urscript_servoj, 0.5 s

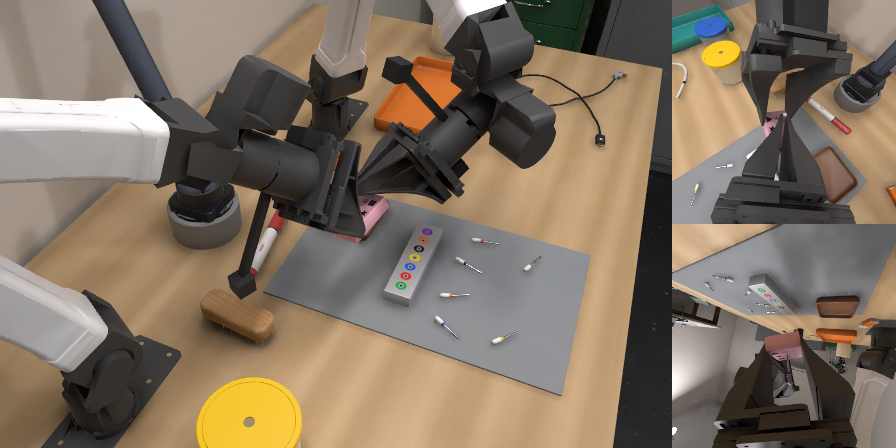R joints 63 -27 141 14 96 -19, 230 -34 112, 45 65 -61, -90 32 -31, 39. L joints 32 15 105 64 34 72, 233 -3 155, -47 -68 -55, -73 66 -18, 5. Camera 443 -536 625, -30 67 -68, 91 41 0
servoj([1.1028, -0.4636, 2.4612, 0.2376, 1.6745, -0.3264]) # right
rq_move(121) # right
servoj([0.5578, 0.2628, 1.8395, 1.1117, 0.5877, 1.2620]) # left
rq_move(240) # left

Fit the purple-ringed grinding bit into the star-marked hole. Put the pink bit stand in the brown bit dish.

servoj([1.1028, -0.4635, 2.4611, 0.2389, 1.6724, -0.3265]) # right
rq_move(155) # right
servoj([0.5909, 0.2165, 1.8377, 1.0808, 0.7011, 1.3533]) # left
rq_move(255) # left
